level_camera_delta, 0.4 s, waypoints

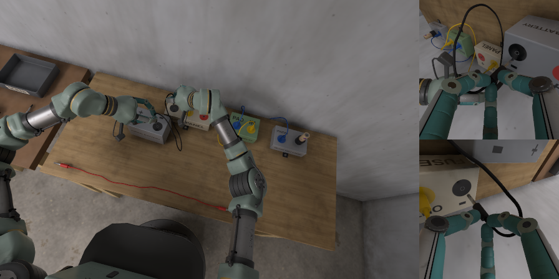R -54 752 482, -51 71 49, -57 -70 42, 9, tips 0 -23 146, 8 1 142, -7 1 142. L -119 714 375, 70 68 20, -64 73 -23, 10, tips 0 23 147, 8 -1 143, -8 -1 144. Base. Camera 898, 11 92 38, 99 -11 0

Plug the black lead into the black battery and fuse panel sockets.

R500522500499499498497i487499494m512499494 L501522500503503496497t500500500i486501493m513501493 B500500500
